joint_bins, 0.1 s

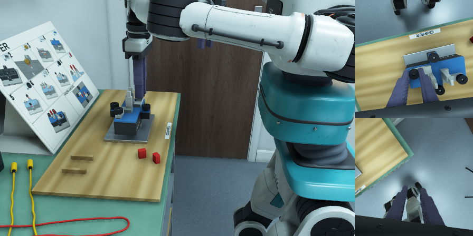R joints 117 76 -91 132 -68 104 100, 301 -301 209, 0 0 -100, -66 -75 0, 31. L joints 96 -6 -96 64 -82 87 -113, 480 -85 108, 0 0 -100, 3 100 0, 24. Torso joints 372. Base. Camera 278 780 469, 9 -89 -45, -99 -11 3

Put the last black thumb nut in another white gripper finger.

128 128 128 128 128 128 128 63 127 128 130 128 127 129 85 1 128 128 128 128
